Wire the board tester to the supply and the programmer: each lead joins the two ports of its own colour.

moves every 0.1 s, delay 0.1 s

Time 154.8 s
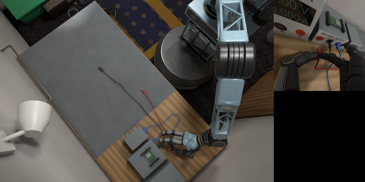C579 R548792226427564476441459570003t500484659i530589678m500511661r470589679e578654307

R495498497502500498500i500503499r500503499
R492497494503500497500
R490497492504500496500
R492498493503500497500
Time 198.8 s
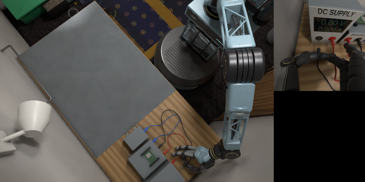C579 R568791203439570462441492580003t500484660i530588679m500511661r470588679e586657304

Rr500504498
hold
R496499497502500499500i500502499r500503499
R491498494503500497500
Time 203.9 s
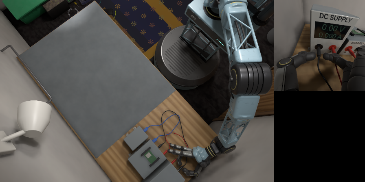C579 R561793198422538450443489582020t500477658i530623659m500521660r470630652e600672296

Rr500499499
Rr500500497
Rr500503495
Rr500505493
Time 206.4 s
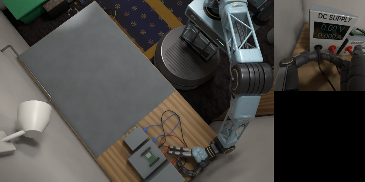C579 R560793198421537451444490582005t500483657i530615665m500512659r470620662e601672296

R492499495
R491499494
R490499493
R489499493t500504499i500505496m500493499r500500499
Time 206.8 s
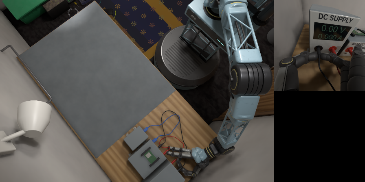C579 R559793197421537451444490582006t500483657i530615665m500512658r470620662e600673296

R491499494
Rt500505498i500504497m500491496
hold
Rt500506498i500501499m500490496r500503497
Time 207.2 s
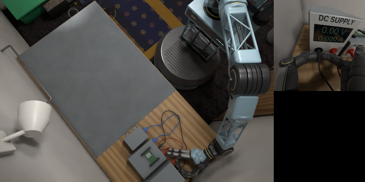C579 R558793196421537451444490582006t500483657i530618663m500513659r470616665e600674296

hold
Rt500507497m500488495r500504497
Ri500498501
R495500498t500508497i500497502m500487494
R497500500i500496503m500486494r500502498
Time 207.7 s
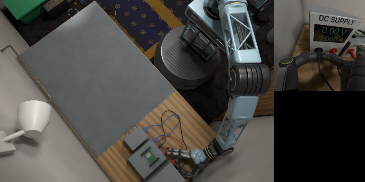C579 R558793195421537451444490582006t500483657i530618663m500513659r470616665e600674296

R498500501500500500500t500509496i500496503m500486493
R499500501
R498500501t500510495i500497502m500485492r500502498
R498500501
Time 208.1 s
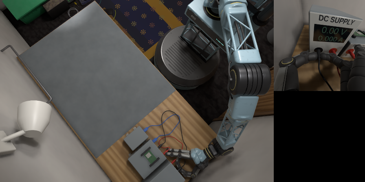C579 R558793196421537451444490582006t500483657i530613666m500512659r470614666e600673296

Rt500511495i500498501m500483491r500503497
hold
Rt500512494i500498501m500482490r500504497
hold
R499500501t500513493i500498501m500481489
hold
R500500502i500498501m500480488r500503498
Rt500514492m500479487r500502498
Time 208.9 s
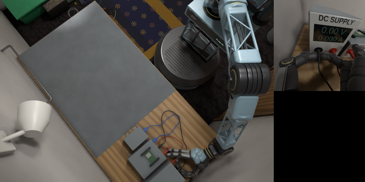C579 R558793196421537451444490582005t500483658i530608669m500512659r470613667e600673296

hold
Rt500516491i500499501m500478486
Ri500498501m500477485r500496503
Rm500476485r500494504
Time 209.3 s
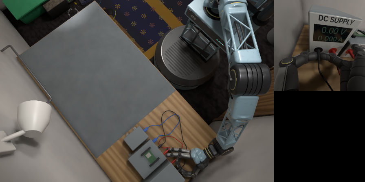C579 R558793196421537451444490582005t500483658i530607670m500511659r470614665e600673296

hold
Rt500517490i500499501m500475483
Ri500500501m500476484r500499501
Rt500511494i500506497m500485490r500505497
Rt500502498i500514491m500499497r500512491
Rt500497500i500516489m500507500r500512491
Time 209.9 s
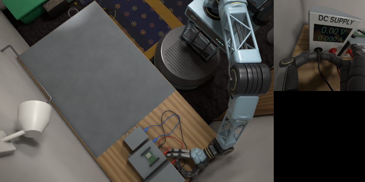C579 R558793196421537451444490582005t500483658i530607670m500511660r470610669e600673296

Rt500496500i500512490m500508500r500511491
Rt500496500m500508501
Ri500505496m500508502r500503497
Rt500499500r500503497
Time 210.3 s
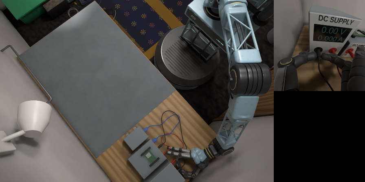C579 R558793196421537451444490582013t500479658i530620661m500516658r470622659e600673296

Rm500507502
R498501501t500501500r500504496
Rm500507502
R498501501m500506503
R499500502
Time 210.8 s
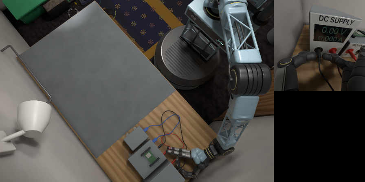C579 R558793196421537451444490582016t500478658i530625657m500518659r470622660e600673296

R502496505500500498500m500506503
R507491509501500495500m500506503
R514483514502500489500r500505495
R518477516503501485500t500497501m500505501
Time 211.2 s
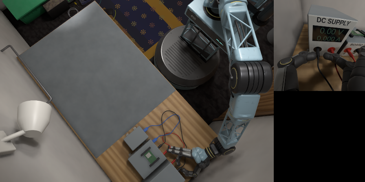C579 R560791198423541451444491582020t500479658i530625657m500523662r470619662e599670297

R518476517504502483500t500494500m500503498r500510490
R517478516505502482500t500491500m500504498r500512489
R515480514505501482500r500506494
R513477515505500483500
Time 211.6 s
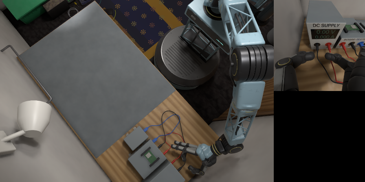C579 R567783204434560454443500582031t500473658i530625657m500527660r470624657e593654305

R514471521504498486500r500501499
R513465526504496490500r500502499
R510461530503495497500
R506463529502495503500
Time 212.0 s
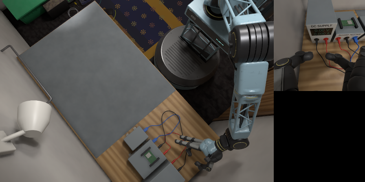C579 R573771213446572456441506580035t500470657i530625657m500528660r470623658e586638316

R504471525500495506500
R501479518500496506500
R500487511500498504500
R500492506500499503500
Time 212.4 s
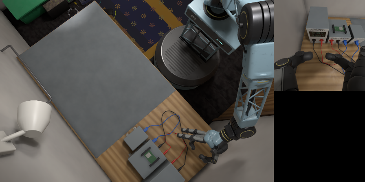C579 R574760222444568452436501576035t500470658i530625657m500528660r470625657e588626325

R500497503
hold
hold
hold
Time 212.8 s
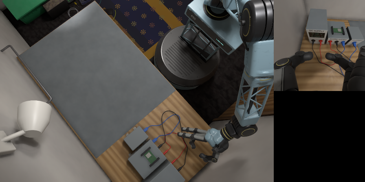C579 R574759223443567452435500576035t500470658i530625657m500528660r470625657e589624327

hold
hold
hold
hold
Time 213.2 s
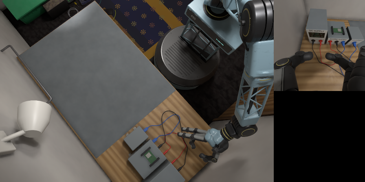C579 R574759223443567452435500576035t500469658i530625657m500528660r470625657e589624327

hold
hold
hold
hold
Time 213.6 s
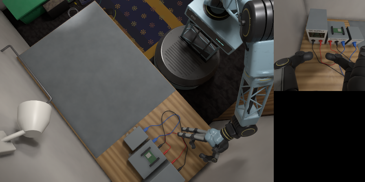C579 R574759223443567452435500576035t500469658i530625657m500528660r470625657e589624327

done
